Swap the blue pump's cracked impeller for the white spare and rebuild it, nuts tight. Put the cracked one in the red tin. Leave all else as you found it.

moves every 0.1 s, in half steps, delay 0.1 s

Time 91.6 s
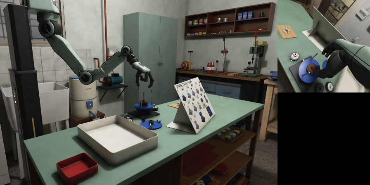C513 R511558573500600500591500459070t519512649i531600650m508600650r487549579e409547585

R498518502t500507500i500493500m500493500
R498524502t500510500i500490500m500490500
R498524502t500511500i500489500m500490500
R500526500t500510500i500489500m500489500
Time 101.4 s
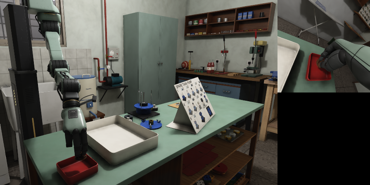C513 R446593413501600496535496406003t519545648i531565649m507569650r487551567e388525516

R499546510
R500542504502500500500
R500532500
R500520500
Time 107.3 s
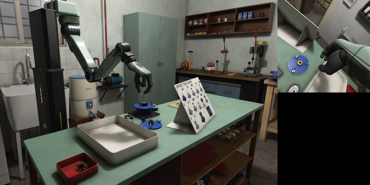C513 R511555514500600500584500446026t519534648i531579650m508579650r487548580e424541572

B554501526
B549501523
B543501522
B536501519
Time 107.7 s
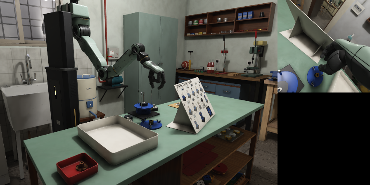C513 R532555545500600500588500453026t519534648i531579650m508579650r487548580e442541596

R497500497 B528501514
B519500508
B509500503
hold
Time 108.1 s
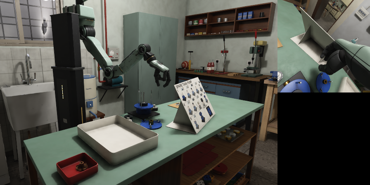C513 R541555560500600500590500456026t519534648i531579650m508579650r487548580e450541610

hold
R507506511t500502500i500497500m500498500 B500500500
R519512530t500503500i499498500m500499500
R533524551t501509499i499495499m500496499r500500497
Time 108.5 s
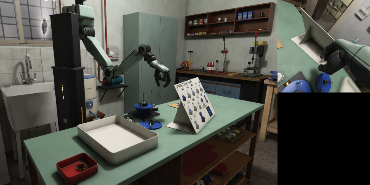C513 R541555560500600500590500456025t519534648i531578650m508579650r487548580e451541611

R542532567t500499500i500499500m501500500r499500500
R545536572t500498500m500499500r500500501
R547534573500498500500t500497501
R550536576i500501500
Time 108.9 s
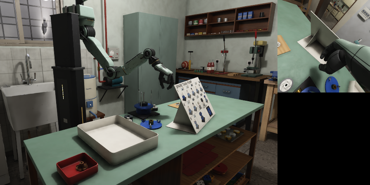C513 R552563575500600500590500457021t519536648i531576650m508577649r486548580e453543618

R549536578
R547536578
R548536576
R551536574499498497500
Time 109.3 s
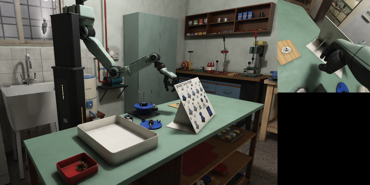C513 R563571593499600500590501457021t520536649i531576650m508576649r487548580e456543626

R550536576
R548536576501498498500
R548536576
R548534576
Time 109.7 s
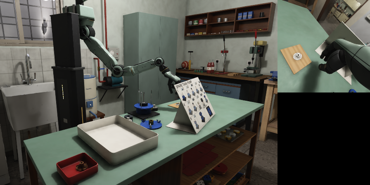C513 R574579610500600500591500459021t520536649i531577650m508576649r487548580e461540634

R549534574
R544532568
R539528560500498500500
R528518541
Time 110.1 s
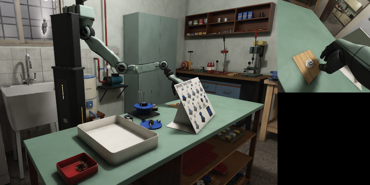C513 R584587626499600500591501459021t520536649i531577650m508576649r487548580e468535641

R515510524
R505504510
hold
hold
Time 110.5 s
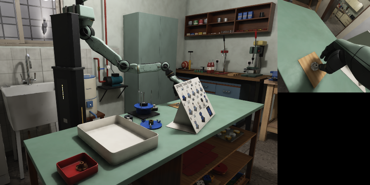C513 R587590630499600500591501459021t520536649i531577650m508576649r487548580e472531644

hold
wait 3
R499516502
R501534503
R499554502499500497500
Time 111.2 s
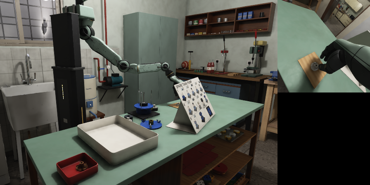C513 R587591630500600500591500459021t520536649i531577650m508576649r487548580e472531644

R499564502
R497556501500500500500
R500532500
R500514500
